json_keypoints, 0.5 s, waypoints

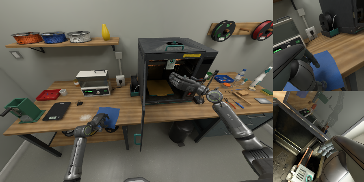R 701 -372 390, 100 1 7, -1 100 0, 93, tips 18 0 148, 25 111 149, 5 111 149, -14 111 145, -33 112 128. L 603 199 36, 23 -31 -92, -96 10 -28, 26, tips 18 -25 148, 18 -87 149, 8 -52 89, -11 -47 79, -26 -46 71. Camera 139 -10 769, 75 -7 -65, -9 -100 0
{"right": {"points": [580.9, -373.0, 381.9, 701.1, -428.4, 390.5, 700.0, -315.4, 390.2], "thumb": [18.0, 0.2, 147.6], "index": [25.1, 111.0, 149.4], "middle": [4.9, 110.9, 149.4], "ring": [-14.4, 111.1, 144.8], "little": [-32.8, 112.3, 127.7]}, "left": {"points": [575.0, 236.1, 146.5, 580.9, 201.0, 29.6, 625.4, 196.3, 42.4], "thumb": [17.6, -25.1, 147.8], "index": [18.1, -87.2, 149.3], "middle": [7.7, -51.7, 88.5], "ring": [-11.5, -47.4, 79.0], "little": [-25.6, -46.1, 71.3]}}

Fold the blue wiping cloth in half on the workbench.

{"right": {"points": [581.6, -373.2, 381.4, 701.8, -428.5, 389.9, 700.8, -315.7, 389.5], "thumb": [17.8, 0.4, 147.7], "middle": [4.9, 111.5, 149.4], "ring": [-14.5, 111.5, 144.8], "little": [-32.5, 112.3, 128.0]}, "left": {"points": [471.0, 258.0, 80.9, 537.5, 192.9, 1.8, 564.6, 191.3, 39.5], "thumb": [17.7, -24.8, 147.9], "index": [18.0, -87.0, 149.0], "middle": [7.6, -51.6, 88.0], "ring": [-11.5, -47.4, 79.1], "little": [-25.4, -46.0, 71.3]}}
